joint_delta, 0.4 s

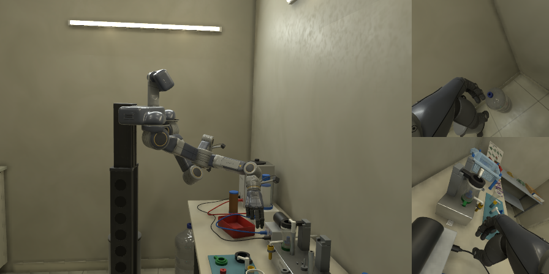R joints -35 67 87 70 -99 -64 68, 553 -342 110, 7 -1 -100, -7 -100 0, 24, tips 15 28 124, 24 67 125, 6 67 126, -10 41 61, -22 40 56. L joints -21 36 69 116 -55 -89 19, 321 477 175, 0 -1 -100, 4 -100 1, 24, tips 15 -27 125, 24 -66 125, 6 -66 125, -10 -40 66, -21 -39 59. Torso joints 594. Base. Camera 352 -1737 622, -2 99 -10, 100 3 2

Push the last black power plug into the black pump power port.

R394536515718517479359499t500500499i500500500m500499500r500500503l500500502 L500501499500499500500499t500500500i500500500m500500500r500499500l500500500 B500500500
